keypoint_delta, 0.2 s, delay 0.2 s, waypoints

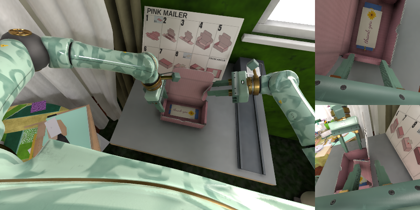R 212 441 326, -88 42 21, 23 1 97, 33. L 27 508 301, 33 94 -8, -23 0 -97, 60. Base. Camera 1376, 0 87 50, 100 0 0

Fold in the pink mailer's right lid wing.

R492505508505499520495500475 L500506499498501496500502505 B499500500
